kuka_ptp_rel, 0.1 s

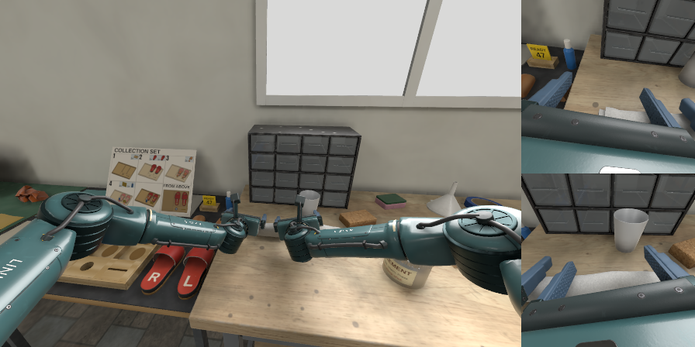R joints 92 7 -122 74 16 -59 -80, 691 -29 64, 95 -1 -31, 7 -97 24, 110. L joints 89 23 -121 77 5 -48 -71, 711 140 45, 95 -1 -32, -4 -99 -10, 110. Torso joints 403. Base. Camera 118 12 466, 91 12 -40, 14 -99 0

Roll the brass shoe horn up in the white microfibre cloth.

R: PTP_REL {A1 -0.72, A2 -0.30, A3 -0.14, A4 -1.04, A5 -0.49, A6 0.49, A7 0.26}
L: PTP_REL {A1 -0.49, A2 -1.10, A3 0.18, A4 -2.92, A5 0.41, A6 1.73, A7 -0.35}
